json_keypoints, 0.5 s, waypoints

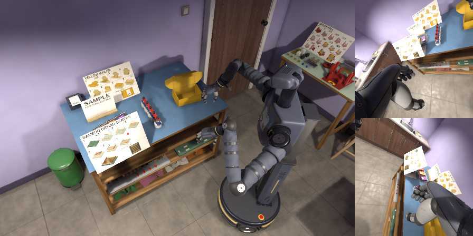R 455 -165 1201, 0 0 -100, 96 26 0, 40, tips 15 19 125, 21 74 125, 4 74 125, -12 75 122, -27 77 109. L 453 175 1202, 1 1 -100, -97 26 -1, 69, tips 15 -5 124, 20 -89 125, 4 -89 125, -13 -90 122, -27 -89 109. Base. Camera 505 1101 2397, 9 -67 -74, -99 -13 0
{"right": {"points": [454.8, -165.0, 1320.8, 426.1, -172.8, 1200.7, 484.0, -157.1, 1200.9], "thumb": [15.0, 19.0, 124.5], "index": [20.6, 73.9, 125.5], "middle": [4.0, 74.1, 125.1], "ring": [-12.1, 74.6, 121.6], "little": [-27.4, 77.2, 108.9]}, "left": {"points": [451.8, 174.6, 1322.4, 409.8, 186.7, 1202.1, 495.7, 163.8, 1202.6], "thumb": [15.1, -5.1, 124.5], "index": [20.5, -89.1, 125.3], "middle": [3.8, -88.8, 125.4], "ring": [-12.7, -89.7, 121.7], "little": [-27.0, -88.7, 109.3]}, "base": [0.0, 0.0, 0.000]}

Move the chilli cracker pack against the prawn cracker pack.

{"right": {"points": [457.4, -164.2, 1320.4, 428.4, -172.1, 1200.4, 486.3, -156.3, 1200.3], "thumb": [15.4, 19.0, 124.2], "index": [20.6, 74.0, 125.5], "middle": [4.1, 73.6, 125.3], "little": [-27.4, 77.2, 108.8]}, "left": {"points": [453.9, 175.2, 1321.5, 411.6, 187.2, 1201.3, 497.5, 164.3, 1201.7], "thumb": [15.0, -4.3, 124.1], "middle": [3.8, -89.6, 125.9], "ring": [-12.3, -89.0, 121.5], "little": [-27.7, -91.6, 108.2]}, "base": [114.8, 4.3, 0.081]}
